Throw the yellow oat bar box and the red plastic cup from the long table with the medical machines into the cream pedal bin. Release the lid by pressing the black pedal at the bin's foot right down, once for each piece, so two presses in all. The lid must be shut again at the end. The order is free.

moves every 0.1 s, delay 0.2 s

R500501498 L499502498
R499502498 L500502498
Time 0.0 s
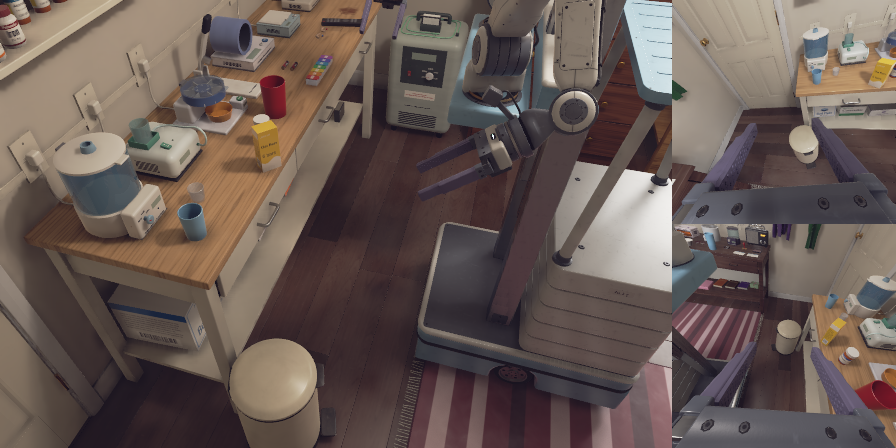C545 R526653579474555421404495528080e577557606 L534641411415553501510515598080e586557456

R499504498e501506511 L500505498e503493519
R499508498e501510510 L500508498e503497519
R499513499e501514510 L500513498e503501520
R499517499e501519510 L500517498e503506520
R499521499e501523510 L500521498e503510520
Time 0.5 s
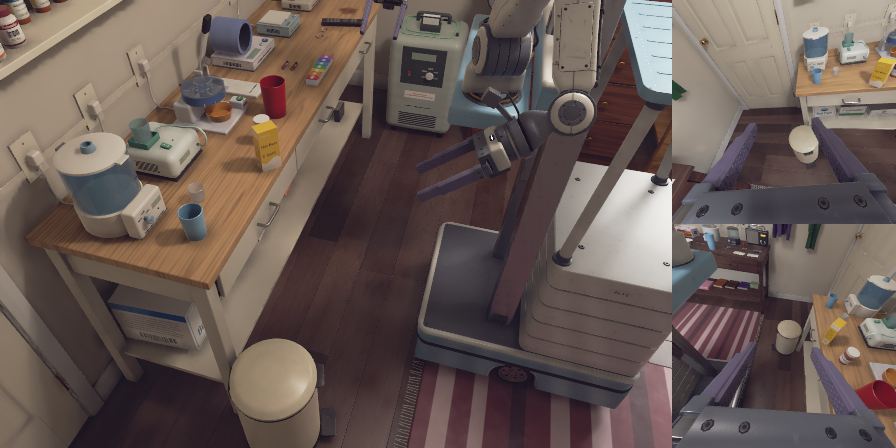C545 R527654579474555421404495528080e577557606 L533642411415553501510515598080e586558456

R499525498e501527510 L500525498e503514519
R499529498e500530511 L500529498e503517518
R499533498e498533512 L500533498e503519516
R499535499e497534512 L500535497e503520515
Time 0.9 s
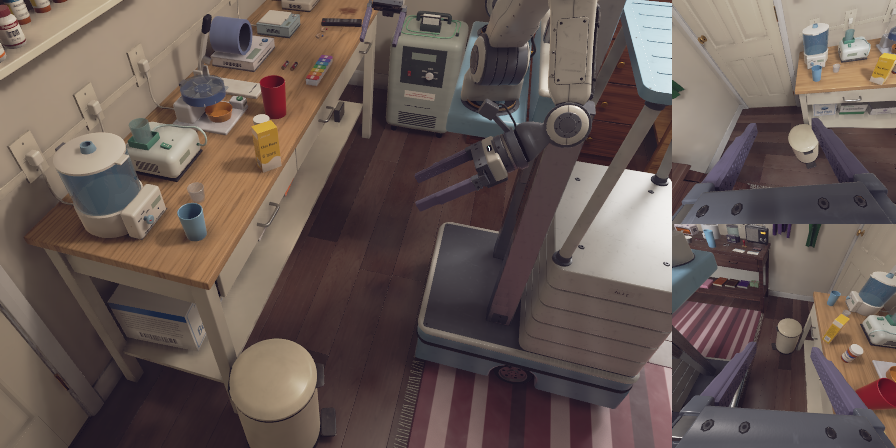C545 R527659579474555421404495528080e577563606 L533647411415553501510515598080e586564456

R499534499e498533512 L500534497e503520516
R499533499e499533511 L500532498e503519517
R499531498e500532510 L500531498e503519518
R499530498e501532510 L500530498e503519519
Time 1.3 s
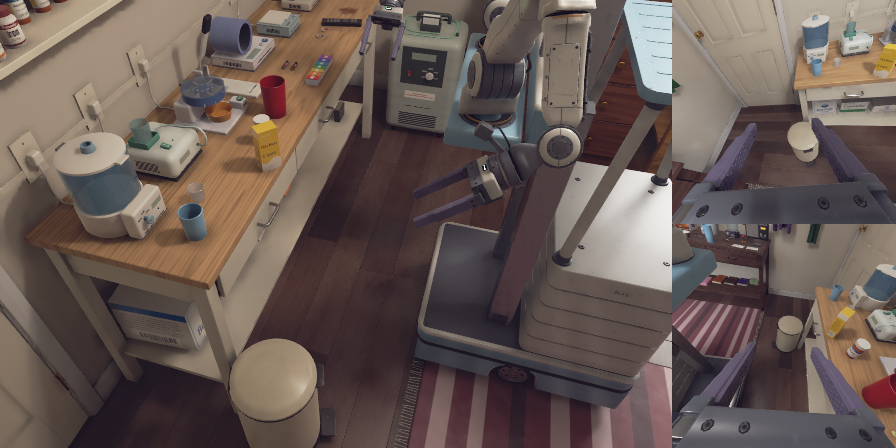C545 R527670579474555420404495528080e576573606 L533658411415553501510515598080e586573455

R499530498e502532510 L500530498e503519519
R499530499e502532510 L500530498e503519519
R499531499e501532510 L500531498e502519518
R499530499e501531510 L500530498e502519518
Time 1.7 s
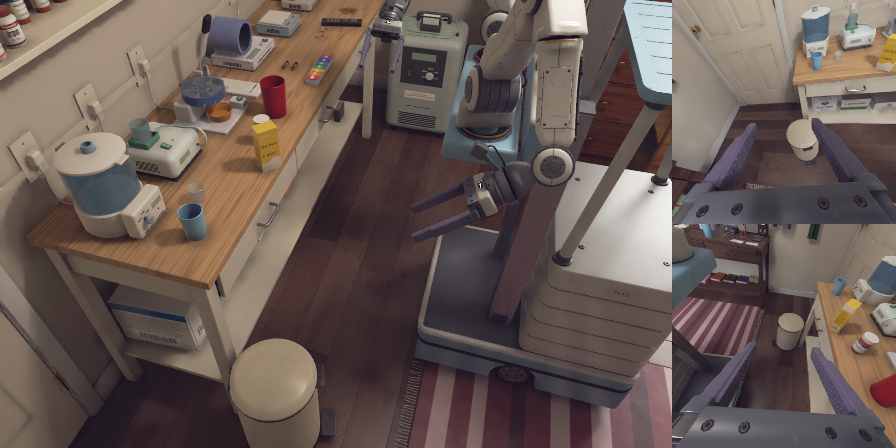C545 R526679579474555420404495528080e576582607 L533668411415553501510515598080e586582455

R499529499e502531509 L500529498e502518518
R499530499e501531509 L500530498e502519518
R499529499e502531509 L500530498e502519518
R499531498e500532510 L500531498e502520517
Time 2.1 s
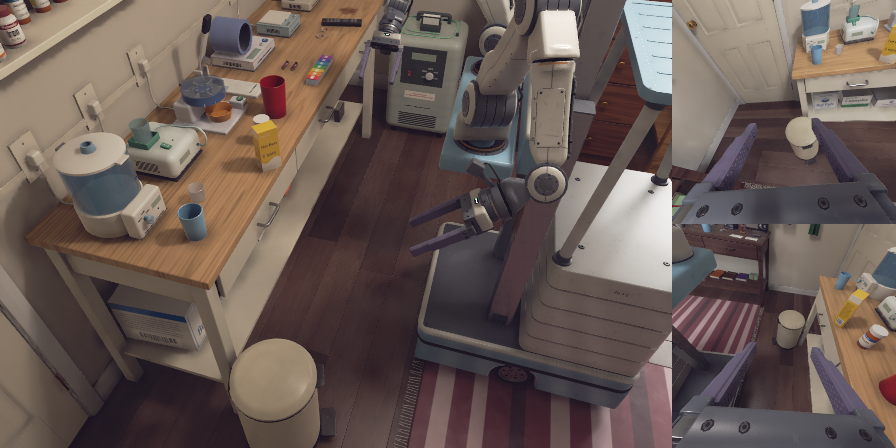C545 R526689579474555421404495528080e576591607 L533677411415553501510515598080e586591455

R500530498e501531509 L500531498e502519517
R500530498e501531509 L500530498e502519517
R500529498e501531509 L500529498e502519518
R499529499e502531509 L500529499e502519518
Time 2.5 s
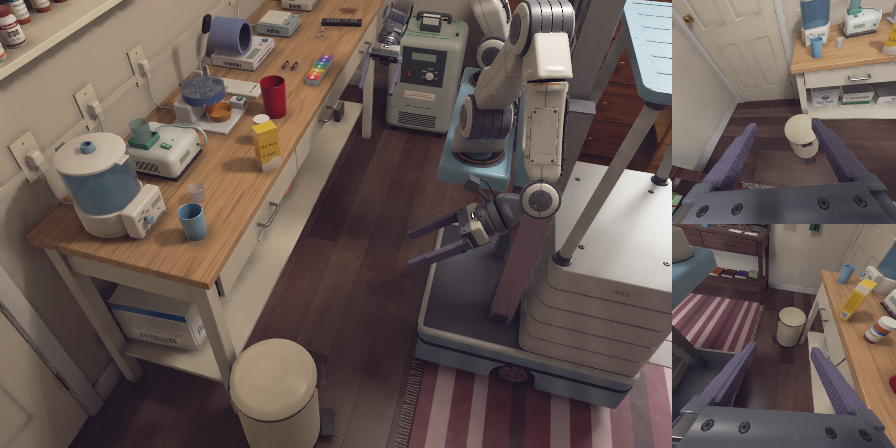C545 R526696579474555421404495528080e576600607 L533685411415553501510515598080e586600455

R499530499e501532509 L500530499e502519518
R499530499e501532509 L500530499e502520517
R499531499e500532509 L500532498e502520516
R499531499e500532509 L500531498e502520517
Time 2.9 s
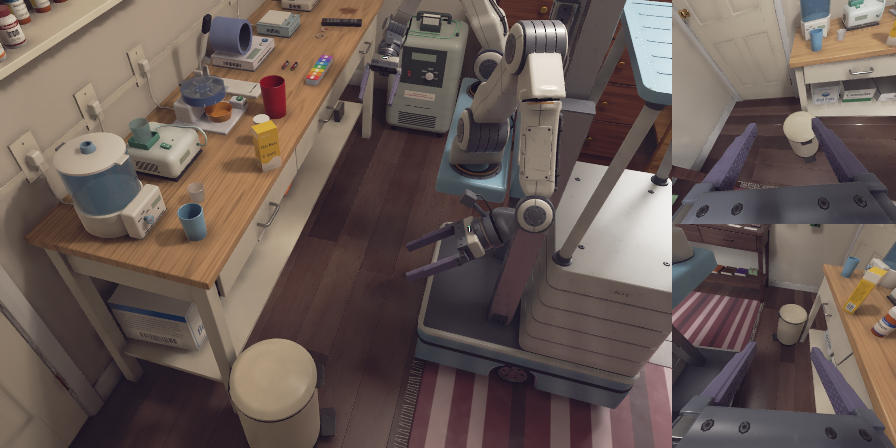C545 R526707579474555421404495528080e576609607 L533695411415553501510515598080e586609455

R499531499e500532509 L500532498e502520516
R500530499e501531508 L499530498e502520517
R500530498e501531508 L500530498e502520517
R500530498e501531508 L500530499e502520517
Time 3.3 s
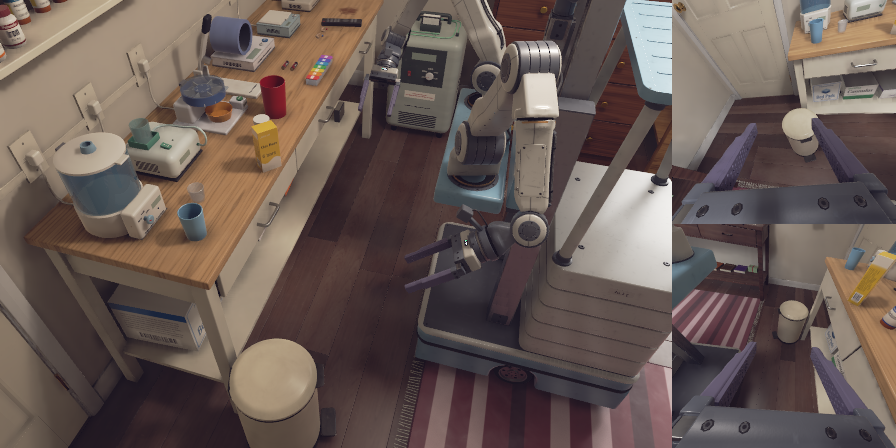C545 R526716579474555421404495528080e576618607 L533704411415553501510515598080e586619455

R499531498e500532509 L500531499e502520516
R499530499e500531509 L500531499e502520516
R499530499e500531509 L500530498e502519516
R499529499e501530508 L500529498e502519517
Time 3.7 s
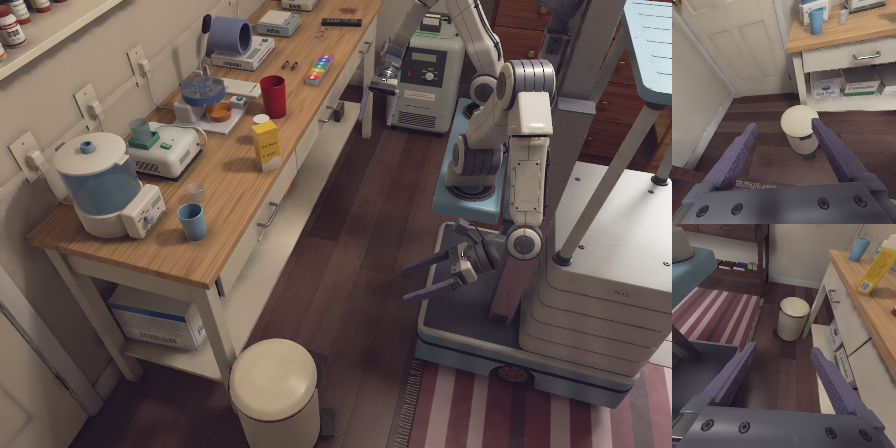C545 R527725579474555421404495528080e576628607 L533713411415553501510515598080e586628455

R500529499e501531508 L500529498e502519517
R500529499e501531508 L500529498e502520517
R500529499e501531508 L500530499e502520516
R499529499e501531508 L500530499e502520516
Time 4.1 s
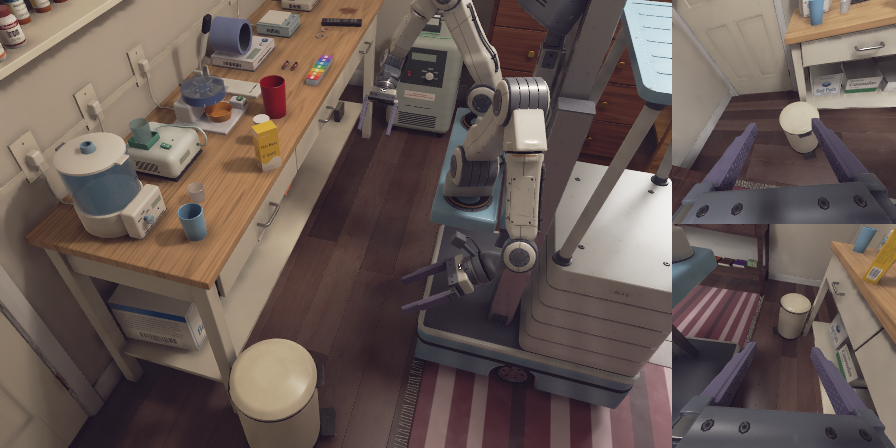C545 R526734579474555421404495528080e576637607 L533722411415553501510515598080e586636456

R499529499e501531508 L499530499e502520516
R499529499e501531507 L499529498e502520516
R500528499e502530506 L499528498e502519518
R500525499e504529505 L500525498e502518520
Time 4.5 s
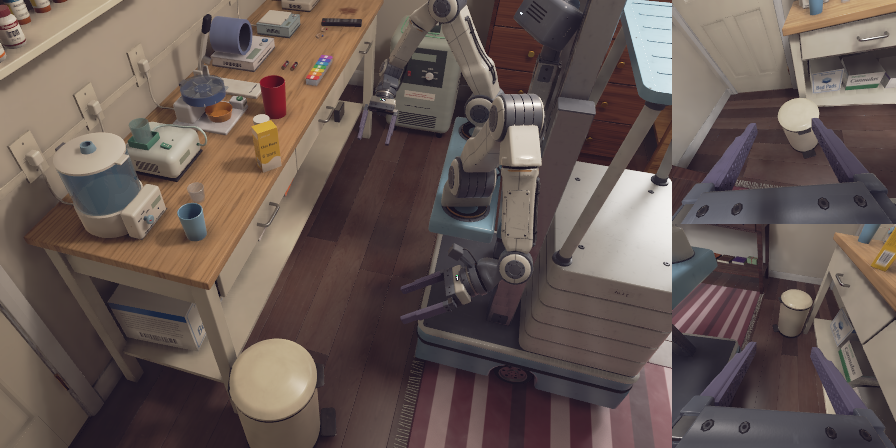C545 R526742579474555420404495528080e576645607 L533730411415553501510515598080e586645456

R500521499e504524505 L500521499e502514519
R500516498e503519506 L500516499e502509518
R499511498e501513507 L500511499e502503517
hold
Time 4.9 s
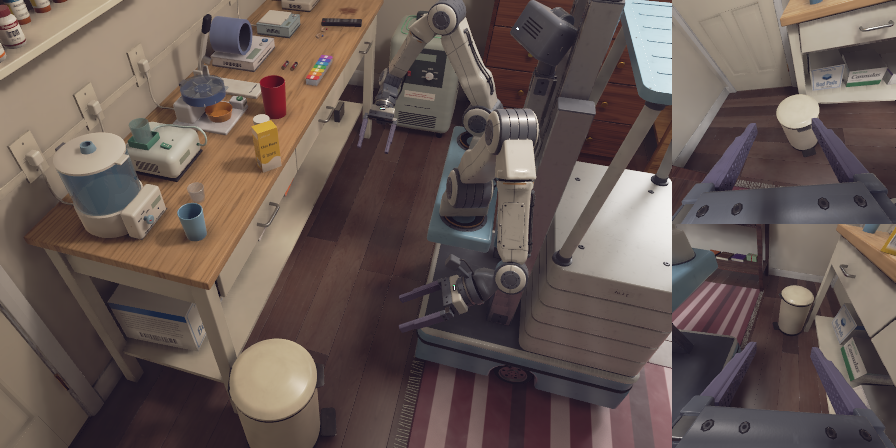C545 R526750579474555421404495528080e577654607 L533738411415553501510515598080e586654457

R499504499
L500503498
hold
hold
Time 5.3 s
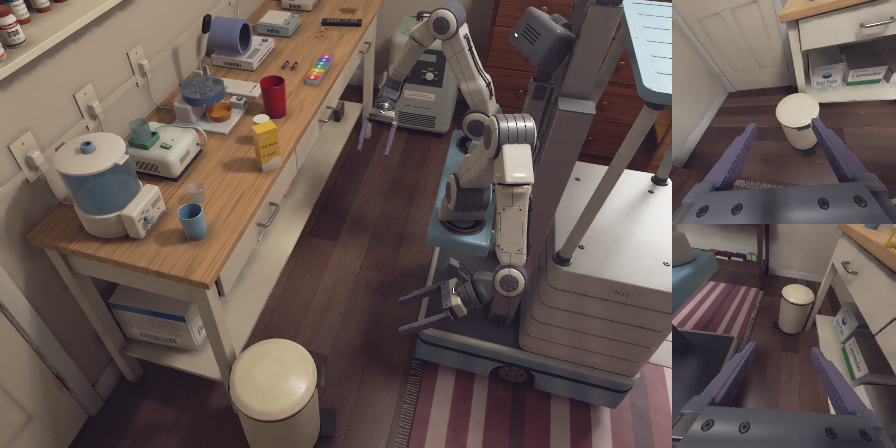C545 R526753579474555420404495528080e577657606 L533741411415553501510515598080e586656457

hold
R491488494501506499500 L490516503504502498460
R481473488501512498500 L480531507508504495460
R470457482501518498500 L469547511511505494460
R464448480501522498500 L463555512510505494460
R461443478500523498500 L459560512507504496460
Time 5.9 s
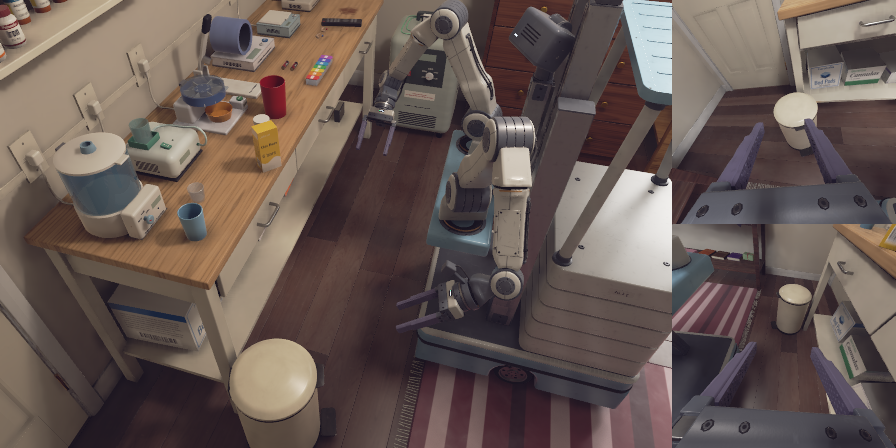C545 R524750578471555422405496532080e580655604 L531744412416554504512512599044e585658455

R460441477500523498500 L457561512504502497500
R459440477499522499500 L457562512
R459440477499522499500 L457562512501500499500
R459440477499520499500 L458562512501500499500
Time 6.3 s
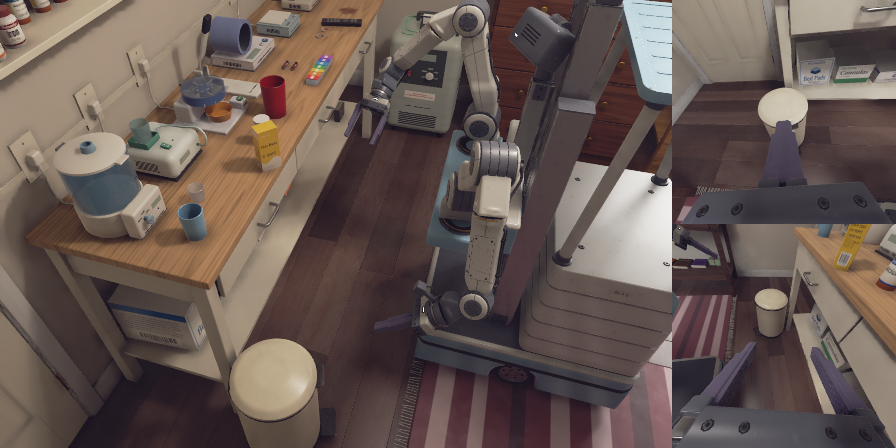C545 R513733572455557431416498554080e593649593 L519762416419558513517502598000e576666444

R460441476499519499500 L458563511
R459442475499517500500 L461564510501500499500
R458443474499515500500 L466566509
R457444473499512500500 L475562506
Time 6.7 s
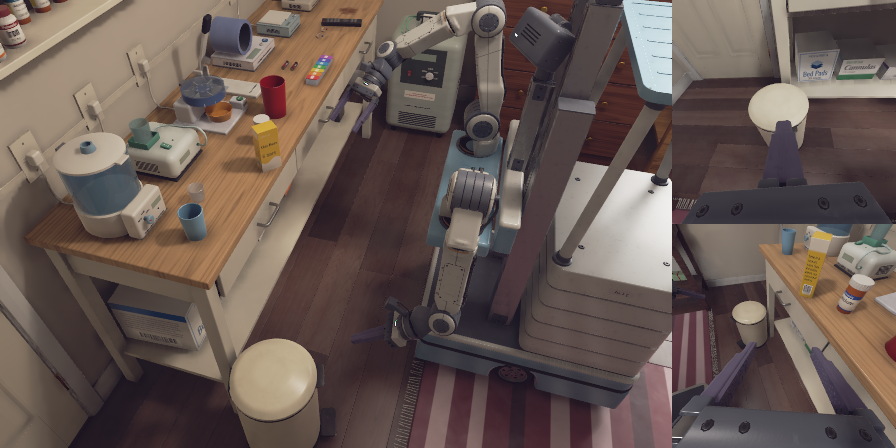C545 R500714565442558443429499571080e602647588 L505780420420558514518501598000e565679435

R455446472499510500500 L484555503
R452453469499509500500 L492538501500500500500
R449463467499508500500
R451481468499506500500
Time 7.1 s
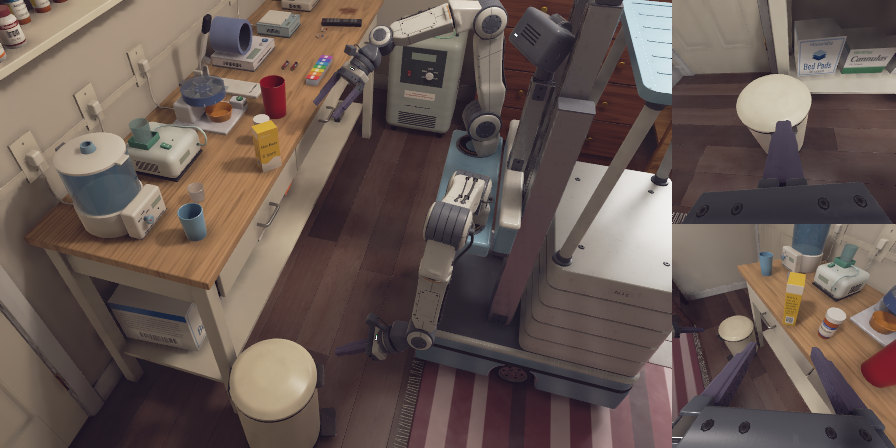C545 R487696557434558451440499580080e600647586 L496800422420558514518500598000e555695429

R456496472499504500500
R470503480
R483504488500502500500
hold
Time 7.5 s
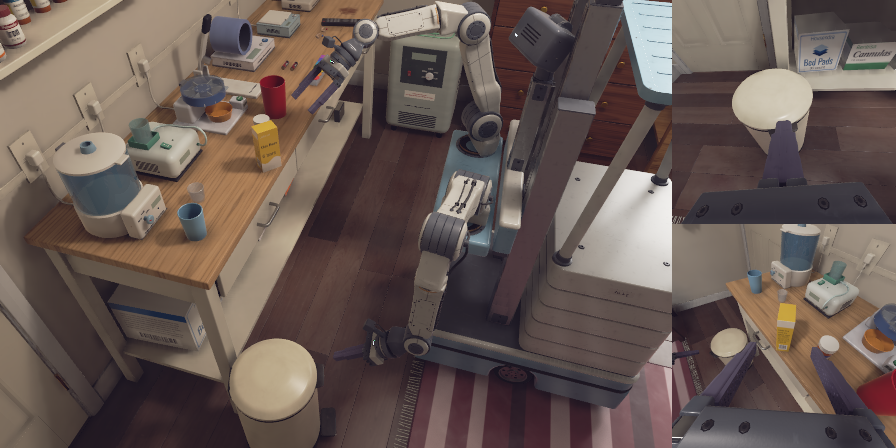C545 R472688548431558456446500584080e587650582 L495804423420558514518500598000e553699427

R498501497
R499501498500500500500
hold
hold
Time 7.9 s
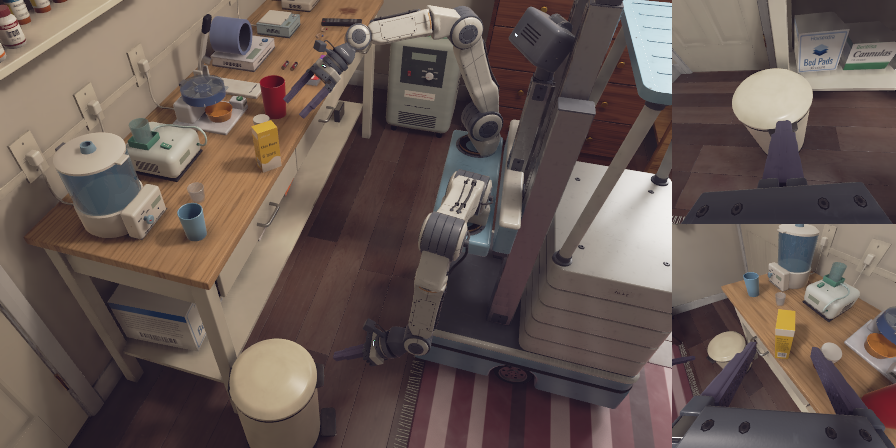C545 R468689545431557457447500585080e583651581 L496804423420558514518500598000e553699427

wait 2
L499502498
R499501498 L498503498
hold
L499503498
hold
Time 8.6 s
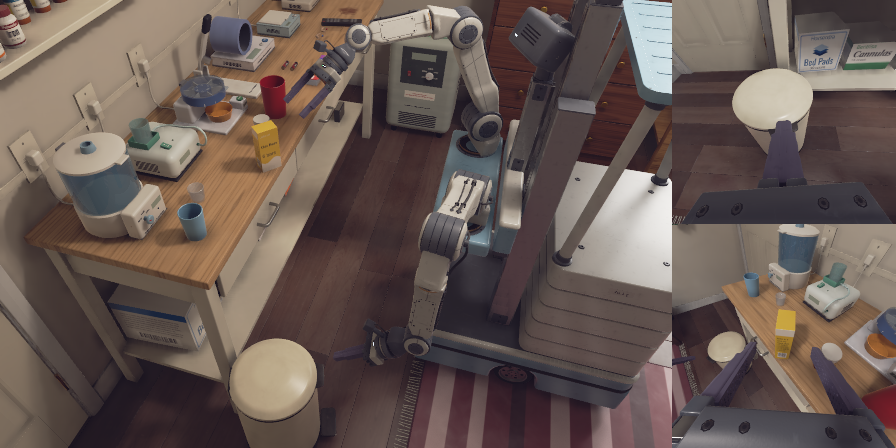C545 R468689545431557456447500585080e583651581 L495804423420558514518500598000e553699427

hold
R488511492
R476521486
R463531478
R457534475500501500500
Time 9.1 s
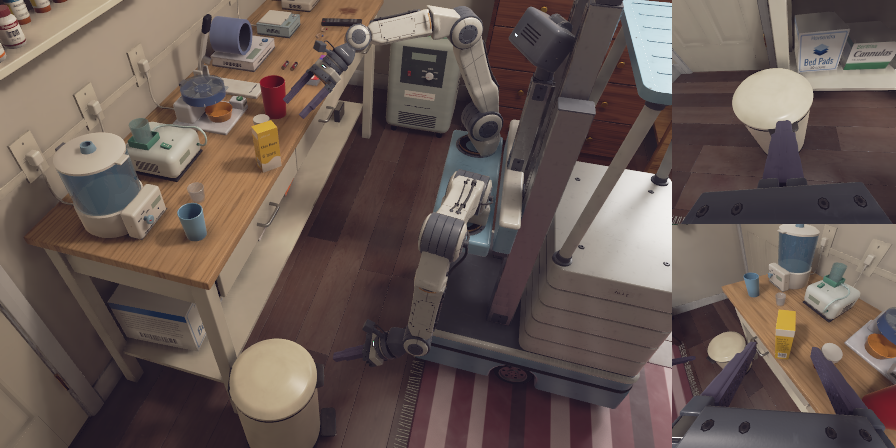C545 R468689545430557456447500585080e583652581 L495805423420558514518500598000e553700427

R458534474
R462531476
R468526480
R474520483
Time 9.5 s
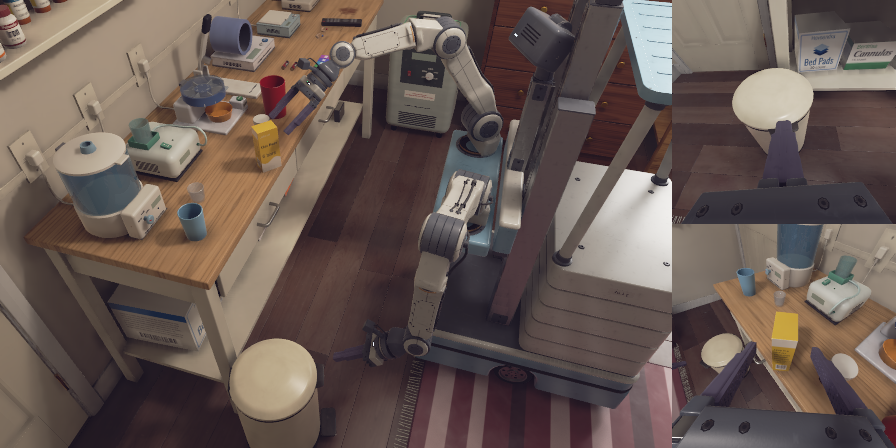C545 R456699538431558457447500585080e570658577 L495805422420558514518500598000e553700427

R483513488
R490507493
hold
hold
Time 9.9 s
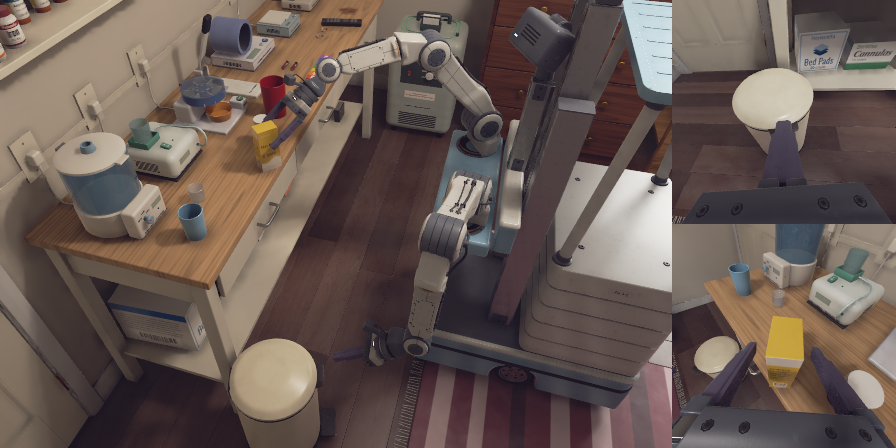C545 R447706533430558457448500585080e561665573 L495805423420558514518500598000e553700427

hold
R499501498500500500494
hold
R499500498500500500494
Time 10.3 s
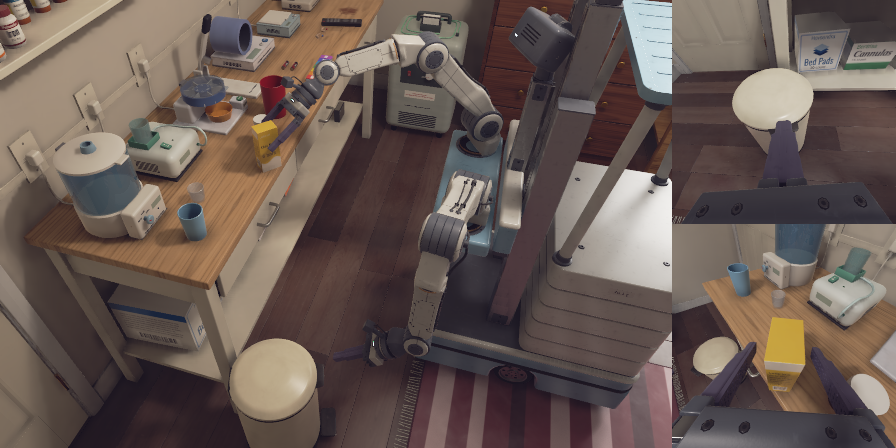C545 R446707532430557457448500585080e561666573 L495805422420558514518500598000e553700427

hold
R499500498501500500494
hold
R499500498500500500494
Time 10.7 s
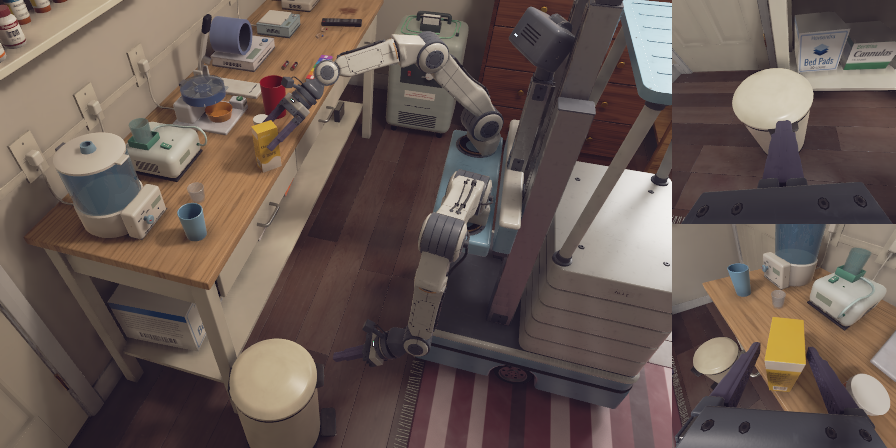C545 R447707532430557457448500585069e561665573 L495805422420558514518500598000e553700427

hold
R498501499500500499494
R498501499
R498501499501500499494
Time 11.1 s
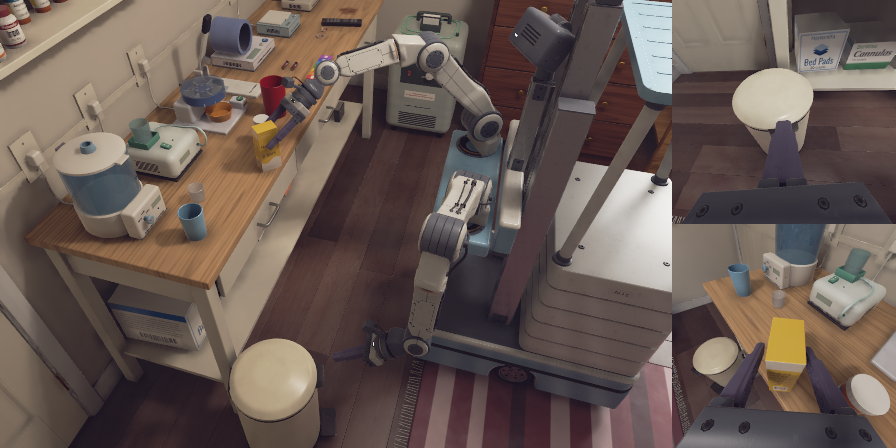C545 R447706532430557457448500585051e561665573 L495805422420558514518500598000e553700427

hold
R499500498500500500494
hold
R499500498500500500494
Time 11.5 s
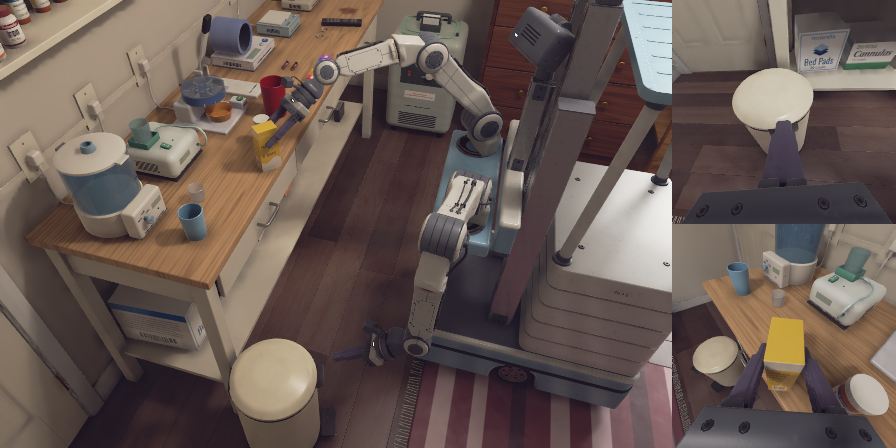C545 R446707532430558457448500585040e561666573 L495805422420558514518500598000e553700427

hold
R499498498500500500494
R503488497
R509476494500499500500
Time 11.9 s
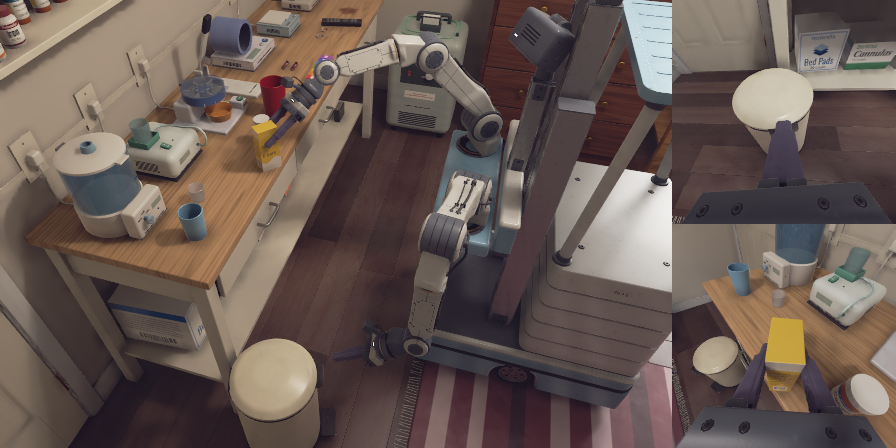C545 R447707532430558457447500585039e561666573 L495805422420558514518500598000e553700427

R519471483501498500500
R528476470501497500500
R535489458501495501500
R537502452501494501500
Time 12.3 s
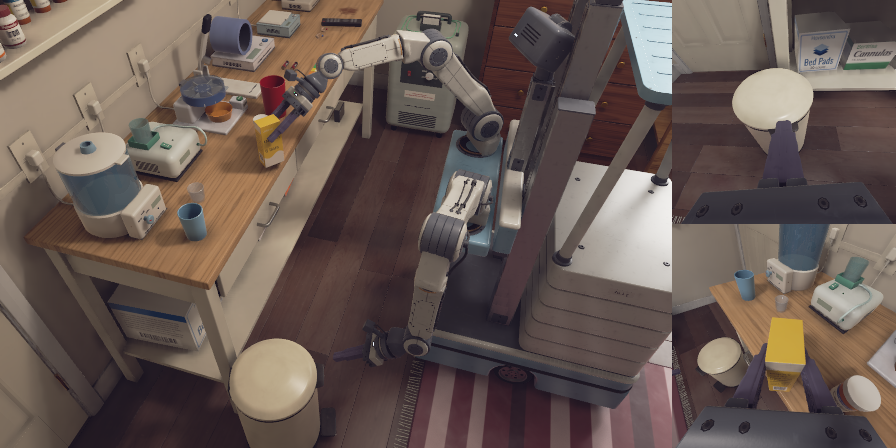C545 R450700530431557456447500585039e563664573 L495805422420558514518500598000e553700427

R537511450502493501500
R536515450502493502500
R532514455502492502500
R527512461502491503500
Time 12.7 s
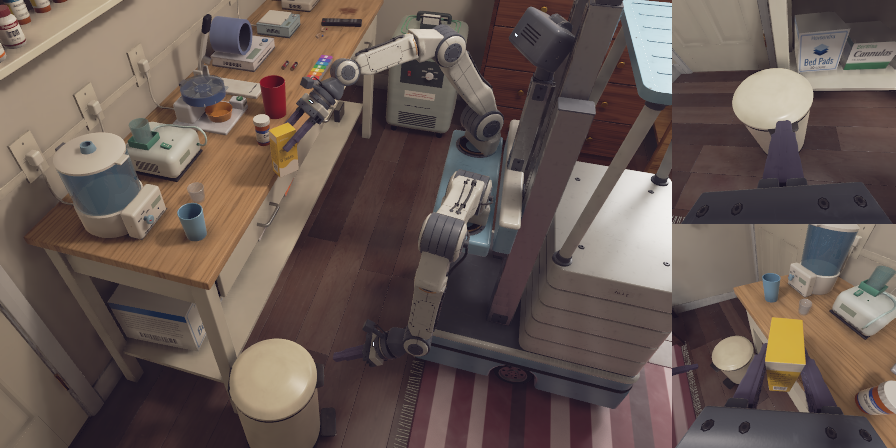C545 R462700516433557453441498581039e570659570 L495805422420558514518500598000e553700427

R518508473
R510504484
hold
hold
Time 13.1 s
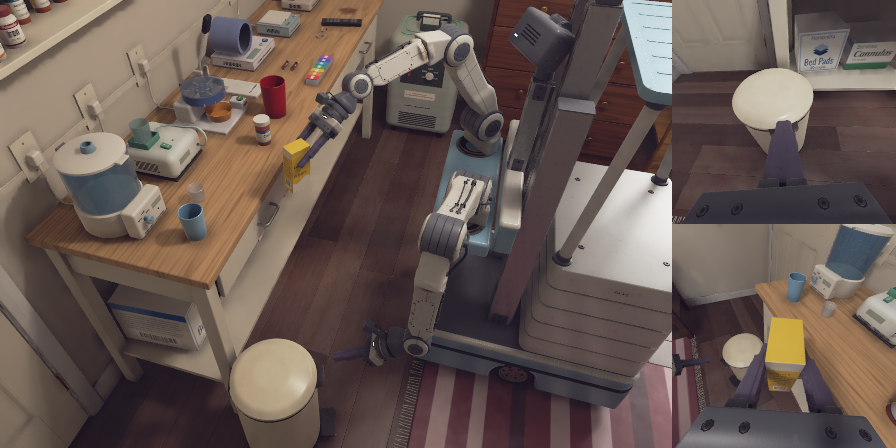C545 R470703505435556448435495576039e575658567 L495805423420558514518500598000e553700427

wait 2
L499503499
R499503498e507498508 L499505499e501491505
R499508498e507502508 L499509499e501496505
R499513498e507507508 L500514498e501500505
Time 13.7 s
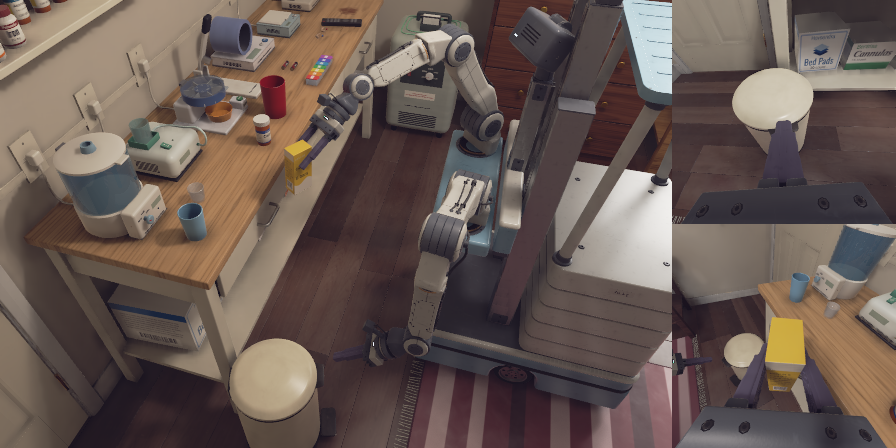C545 R471704505435556448435495575039e575657567 L495805422420558514518500598000e553700427

R499518498e507512508 L500519498e501505505
R499522498e507517508 L500524498e501510505
R499527497e507521508 L499530499e501515504
R500532497e507523508 L499534499e500520504
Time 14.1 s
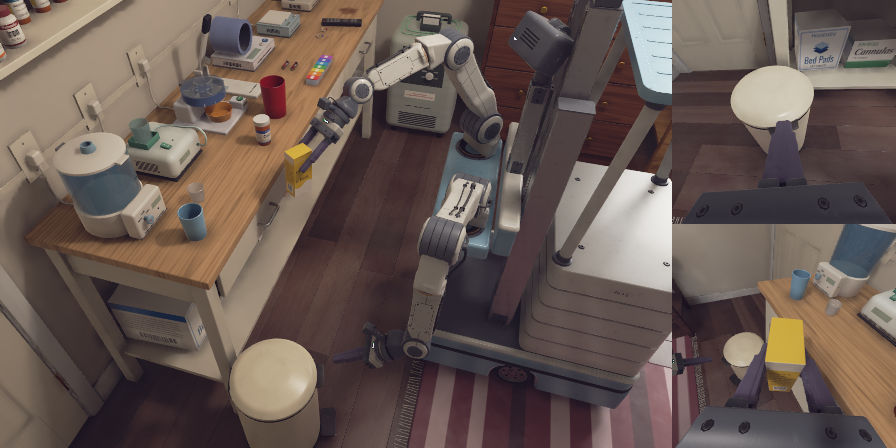C545 R471707505435556448435495575039e575661567 L495808422420558514518500598000e553703427

R500535497e507524508 L499537499e500522503
R500534498e507524508 L500536499e501522503
R499531498e507524508 L500533499e501519504
R499529498e507524508 L500531499e501517504
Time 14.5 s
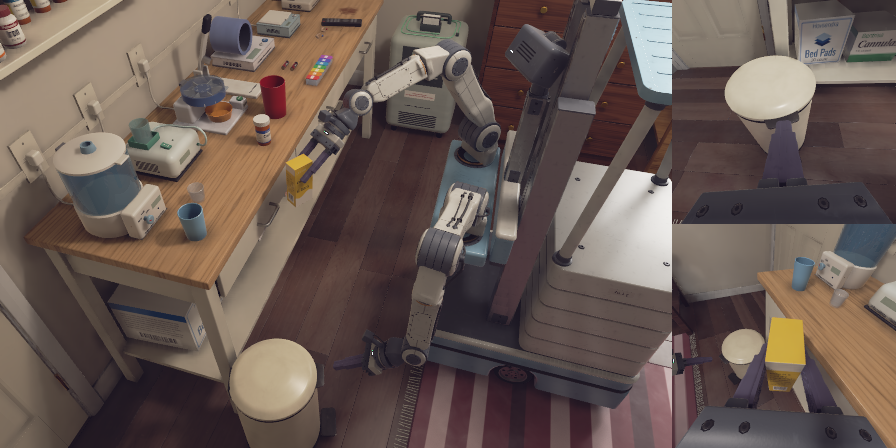C545 R471717504435556448435494575039e575669567 L495818422420558514518500598000e553712427

R499529498e507524508 L500530499e501516505
R499529498e507524507 L500531499e501517505
R499530498e507524507 L499531498e501518504
R499529498e507523507 L499531498e501517504
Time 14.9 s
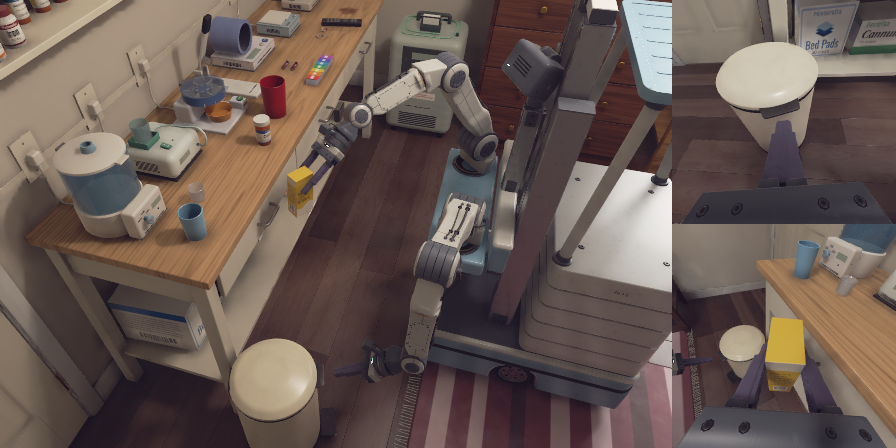C545 R471726505435556448435495575039e575678567 L495827423420558514518500598000e553722427

R500528498e507523507 L499529498e501516504
R500528498e507523507 L500530499e501517504
R500528498e507523507 L500530499e501516505
R499528498e506524507 L500530499e501516504
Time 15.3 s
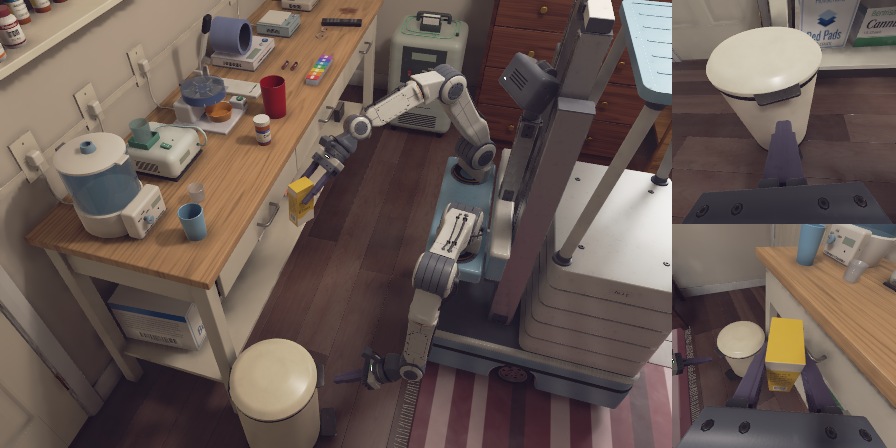C545 R471735505435556448435494575039e575687567 L495837422420558514518500598000e553731427

R499527498e506524507 L500529499e501516505
R499529498e506524507 L500531499e501517504
R499529498e506524507 L500530499e501517504
R500528498e506524507 L499530499e501517504
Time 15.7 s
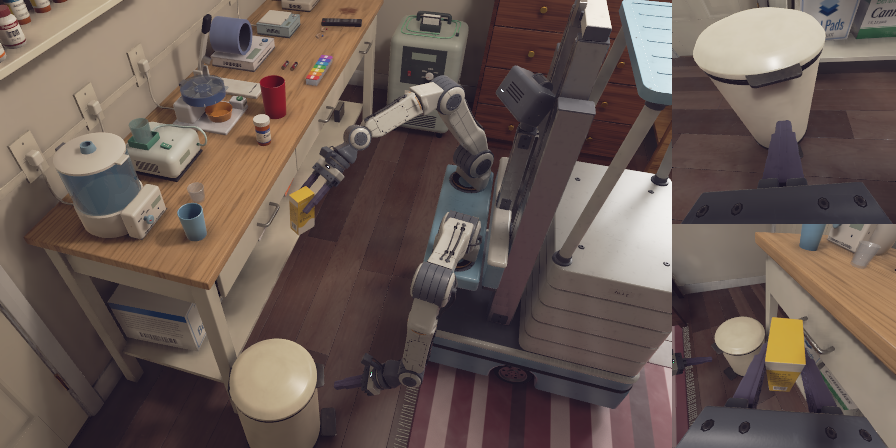C545 R471743505435556448435494575039e575696567 L495844422420558514518500598000e553740427

R500529498e506524507 L499530499e501517504
R500528498e506524507 L499530499e501517505
R499529498e506524506 L500531499e501517504
R499529498e506524506 L500531499e501518504
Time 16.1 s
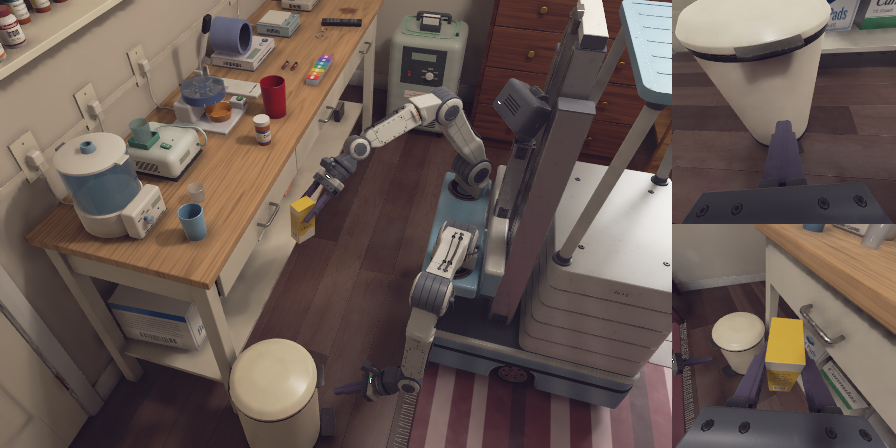C545 R471753505435556448435495575039e575705567 L495854422420558514518500598000e553749427

R499529498e506524506 L500531499e501518504
R499530498e506524506 L500531499e501518504
R500529498e506524506 L500530499e501517504
R500528498e506524506 L500529499e501516505
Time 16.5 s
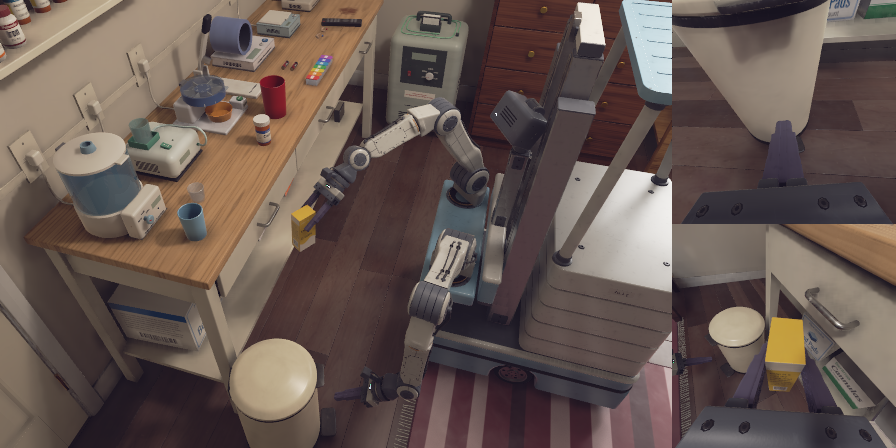C545 R471762505435556448435495575039e575714567 L495863422420558514518500598000e553758427

R500527498e506524506 L500529499e501516505
R499528498e506524506 L499530499e501517504
R499527498e505524506 L499530499e501517504
R499528498e505524506 L499530499e501517504
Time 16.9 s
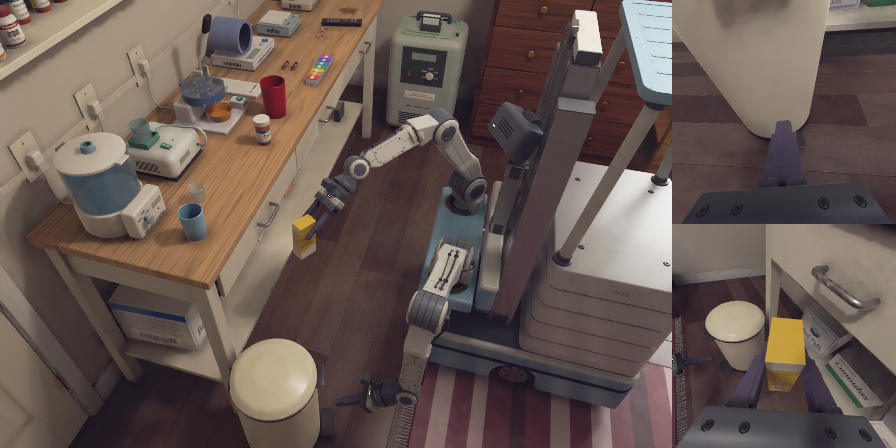C545 R471771505435556448435495575039e575723567 L495872422420558514518500598000e553767427

R499528498e506524506 L500529499e501516504
R500527498e506524506 L500528499e502515505
R500523498e506524506 L500524500e502512506
R500518499e506519506 L500520500e502508506
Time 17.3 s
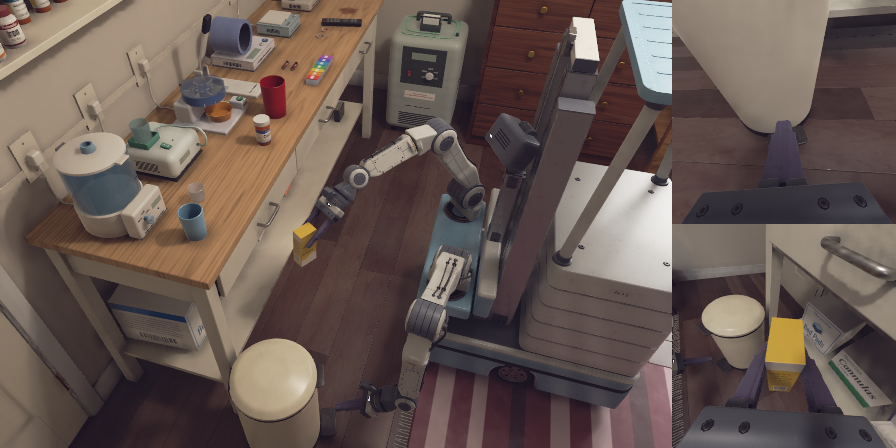C545 R471780505435556448435495575039e575732567 L495881422420558514518500598000e553775427

R500513499e506513506 L500515500e502502506
hold
hold
R499502498
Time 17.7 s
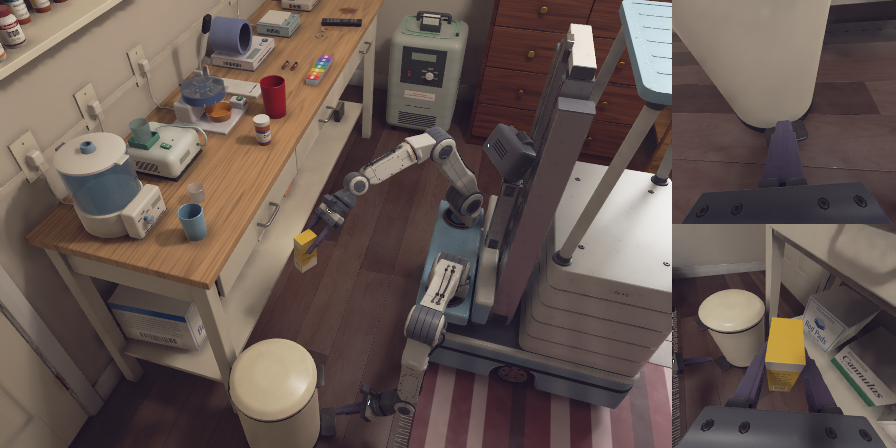C545 R471786505435556448435495575039e576739567 L495887422420558514518500598000e553782428

hold
hold
hold
L490514501
L481526503501501501500
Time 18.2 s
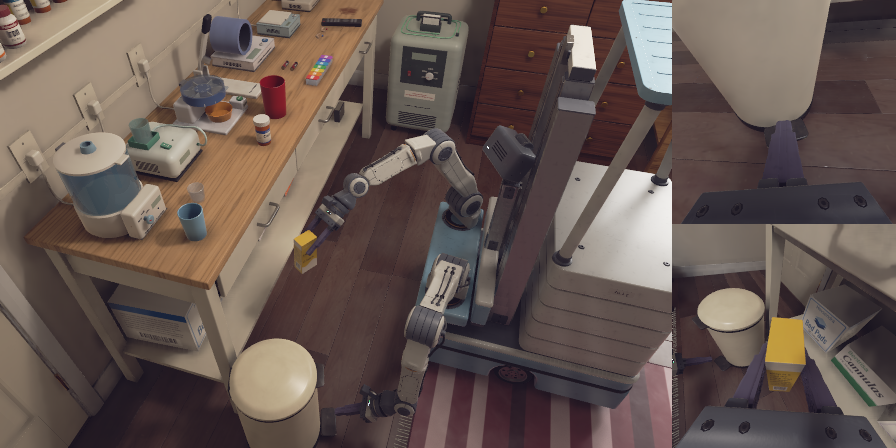C545 R471787505435556448435495575039e576740567 L495888422420558514518500598000e553783428

L477536504
L480538504
L487534502
L493528501
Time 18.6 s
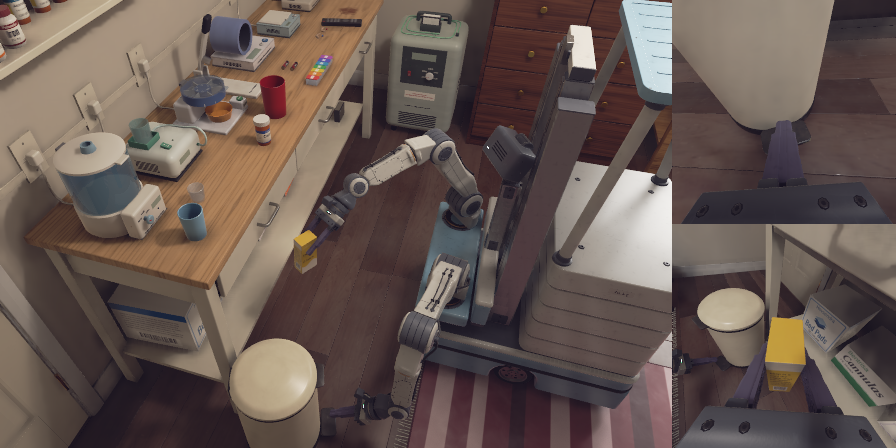C545 R471787505435556448435495575039e576741567 L490895423420558516519500598000e549788427

L497521500
L499516499
L500513499
L500512499
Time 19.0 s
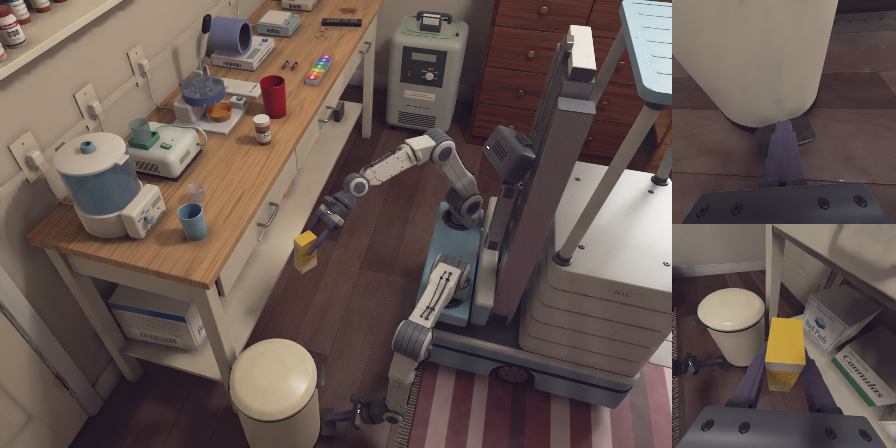C545 R471787505435556448435495575039e576741567 L488903424420558516519500598000e546797426

L500512499
L500512499
L500513499
L501517501
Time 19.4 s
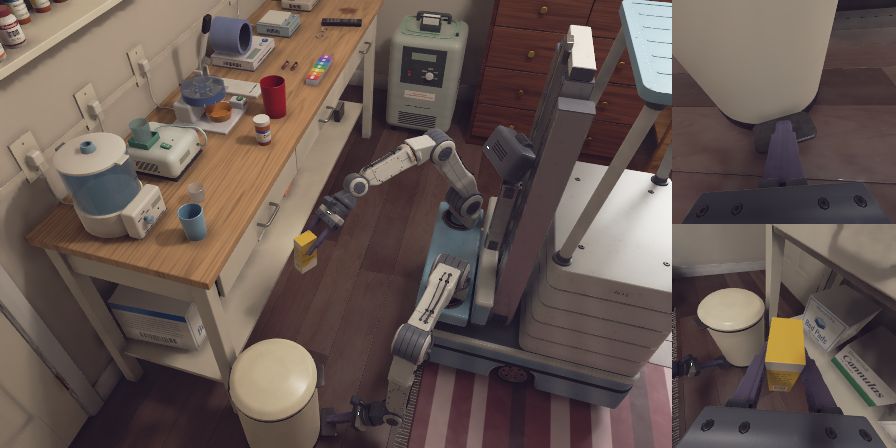C545 R471787505435556448435495575039e576741567 L488906424419557516519500598000e546801426

L501522502
L501525502
L501526502
L502526502
